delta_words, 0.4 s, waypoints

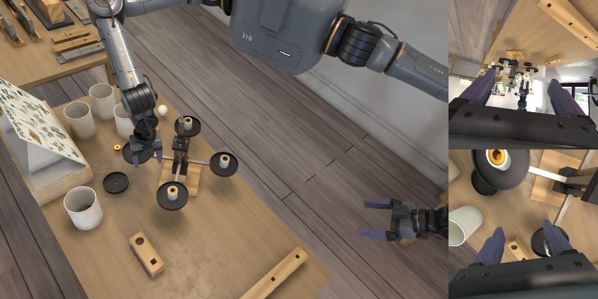R -153 901 655, -1 100 0, 94 0 35, 68. L 519 796 429, -71 62 34, -43 0 -90, 94. Base. Camera 1145, 10 77 63, 99 -12 0

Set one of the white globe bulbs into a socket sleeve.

R left 82 up 17 away 116 ccw 12 L left 1 open 1
